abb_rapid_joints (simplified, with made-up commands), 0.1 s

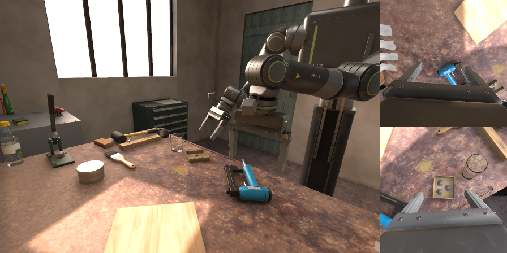R joints -21 32 129 6 -78 42, 356 -415 119, 49 -30 -82, -47 -88 4, 104. L joints 63 -22 39 -4 -98 31, 605 -95 186, 0 0 -100, 0 -100 0, 110. Torso joints 711. Camera 1040 62 398, -73 -62 -29, -65 76 2
T_ROB_R: MoveAbsJ [-21.2,32.0,129.2,6.4,-78.3,42.0], v10, fine, tool0;
T_ROB_R: g_MoveTo 104.0;
T_ROB_L: MoveAbsJ [62.9,-22.0,38.6,-3.6,-98.3,31.5], v10, fine, tool0;
T_ROB_L: g_MoveTo 110.0;
Set_torso [710.6];

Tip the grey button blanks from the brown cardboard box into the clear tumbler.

T_ROB_R: MoveAbsJ [-22.8,24.7,124.8,-4.1,-69.4,43.0], v500, fine, tool0;
T_ROB_L: MoveAbsJ [63.0,-22.1,38.4,-3.6,-98.2,31.5], v10, fine, tool0;
